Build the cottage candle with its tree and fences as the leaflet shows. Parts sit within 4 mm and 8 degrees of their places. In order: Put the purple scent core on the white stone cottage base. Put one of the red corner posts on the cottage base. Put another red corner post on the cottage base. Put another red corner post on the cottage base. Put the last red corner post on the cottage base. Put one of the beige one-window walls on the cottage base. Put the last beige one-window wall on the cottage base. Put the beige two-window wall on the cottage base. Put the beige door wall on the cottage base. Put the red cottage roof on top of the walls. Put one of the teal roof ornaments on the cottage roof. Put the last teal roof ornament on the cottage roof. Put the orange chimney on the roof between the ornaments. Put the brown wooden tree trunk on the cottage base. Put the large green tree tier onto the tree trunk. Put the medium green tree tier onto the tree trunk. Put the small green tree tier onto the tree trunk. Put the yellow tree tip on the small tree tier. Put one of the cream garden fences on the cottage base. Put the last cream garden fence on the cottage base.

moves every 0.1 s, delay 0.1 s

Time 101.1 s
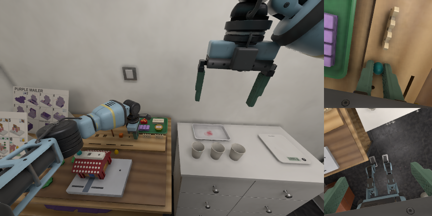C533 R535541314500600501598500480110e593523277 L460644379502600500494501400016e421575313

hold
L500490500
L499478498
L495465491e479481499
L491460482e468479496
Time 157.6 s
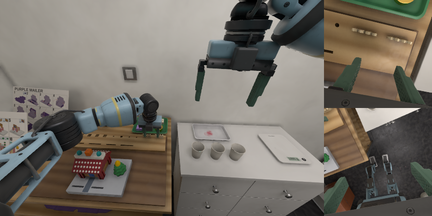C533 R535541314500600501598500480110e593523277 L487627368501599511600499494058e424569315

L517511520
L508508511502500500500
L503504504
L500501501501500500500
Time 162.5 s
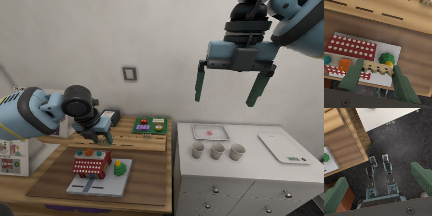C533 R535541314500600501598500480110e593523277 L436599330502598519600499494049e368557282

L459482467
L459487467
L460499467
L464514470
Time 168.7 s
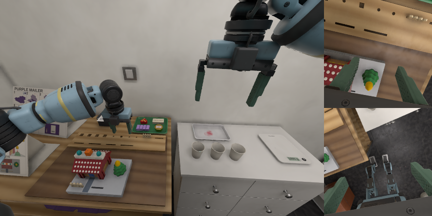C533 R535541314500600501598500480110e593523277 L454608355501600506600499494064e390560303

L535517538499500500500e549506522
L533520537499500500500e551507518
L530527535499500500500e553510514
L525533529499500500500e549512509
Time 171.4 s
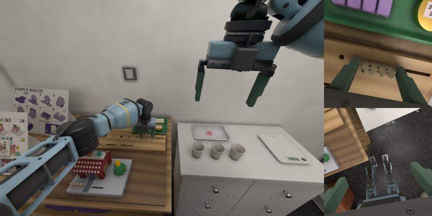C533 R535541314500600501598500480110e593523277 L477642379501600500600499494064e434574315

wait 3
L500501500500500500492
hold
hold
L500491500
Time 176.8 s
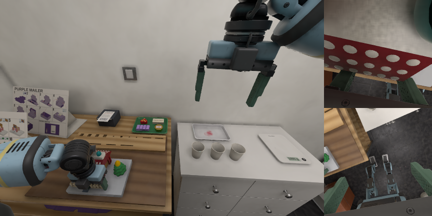C533 R535541314500600501598500480110e593523277 L433641308501600502600499494064e364567275

L500495500
L500486500
L498475499
L496466498
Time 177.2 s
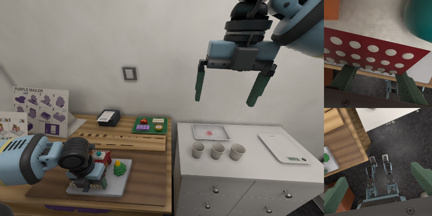C533 R535541314500600501598500480110e593523277 L432635308501600502600499494064e363565274

L490460497
L482457496499500499500
L473458494
L468461492
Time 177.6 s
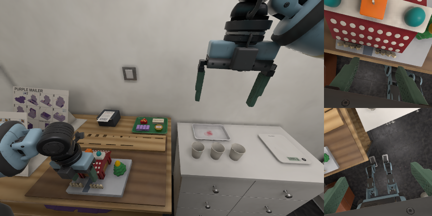C533 R535541314500600501598500480110e593523277 L426620307501600501600499494064e360560268

L467465491
L468469492
L474478494
L482489496
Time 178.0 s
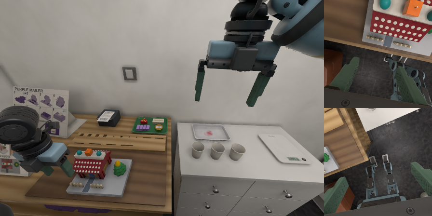C533 R535541314500600501598500480110e593523277 L413605303501600502600499494064e354554252

L490497498
hold
hold
hold
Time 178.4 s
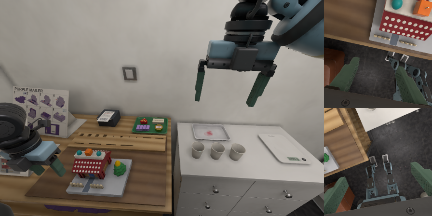C533 R535541314500600501598500480110e593523277 L409604302501600501600499494064e353553247

hold
hold
hold
hold
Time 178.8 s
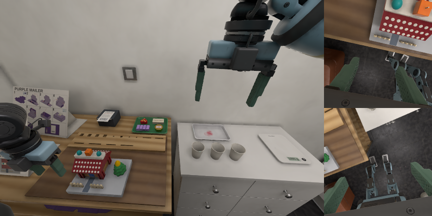C533 R535541314500600501598500480110e593523277 L409604302501600501600499494064e353553247

hold
hold
hold
hold
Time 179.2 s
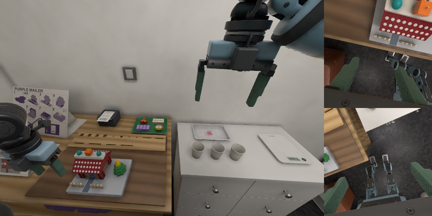C533 R535541314500600501598500480110e593523277 L409604302501600501600499494064e353553247

done
